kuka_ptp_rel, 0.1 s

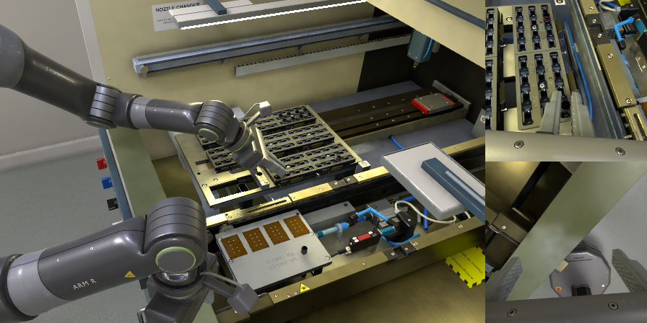R joints 59 -21 56 -6 -112 28, 596 65 1034, 0 0 -100, 0 -100 0, 110. L joints 11 41 91 16 -64 -143, 583 535 961, 61 35 -71, 50 -87 0, 11. Torso joints 822. Camera 780 -203 1618, -28 71 -64, 93 38 1

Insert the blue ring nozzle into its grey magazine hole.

L: PTP_REL {A1 -0.03, A2 -0.14, A3 -0.33, A4 -0.10, A5 0.35, A6 -0.09}
L: GRIP(0.2)
